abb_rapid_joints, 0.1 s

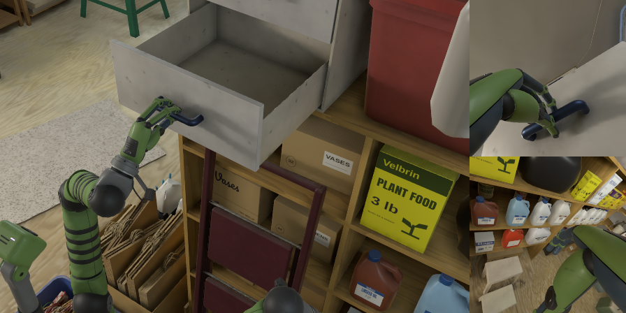R joints -22 23 5 34 -33 93 9, 613 -234 1592, 0 0 -100, 100 0 0, 118, tips 15 -28 141, 23 110 144, 6 110 144. L joints -104 -3 -32 78 -142 86 51, 359 232 1929, 72 69 1, 2 0 -100, 13, tips 14 -25 147, 27 -52 145, 6 -54 144. Torso joints 570. Camera 284 -763 2702, 16 72 -67, 98 -20 2
T_ROB_R: MoveAbsJ [-21.7,23.3,5.4,33.8,-32.9,92.8,8.6], vmax, fine, tool0;
T_ROB_R: g_MoveTo 118.1;
T_ROB_R: Set_thumb [15.1,-27.7,140.8];
T_ROB_R: Set_index [23.2,110.2,143.8];
T_ROB_R: Set_middle [6.2,110.4,143.8];
T_ROB_L: MoveAbsJ [-104.4,-2.6,-31.8,77.8,-142.0,86.0,51.0], vmax, fine, tool0;
T_ROB_L: g_MoveTo 12.6;
T_ROB_L: Set_thumb [14.3,-25.3,147.3];
T_ROB_L: Set_index [27.4,-52.2,144.6];
T_ROB_L: Set_middle [5.9,-53.7,144.3];
Set_torso [569.6];

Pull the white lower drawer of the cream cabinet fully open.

T_ROB_R: MoveAbsJ [-21.7,23.0,5.4,34.3,-32.8,92.7,8.7], vmax, fine, tool0;
T_ROB_L: MoveAbsJ [-104.6,-2.3,-31.3,77.8,-141.7,86.0,50.4], vmax, fine, tool0;
T_ROB_L: g_MoveTo 0.0;
T_ROB_L: Set_thumb [16.3,-53.8,144.1];
T_ROB_L: Set_index [20.4,-34.5,135.7];
T_ROB_L: Set_middle [5.6,-43.4,139.1];
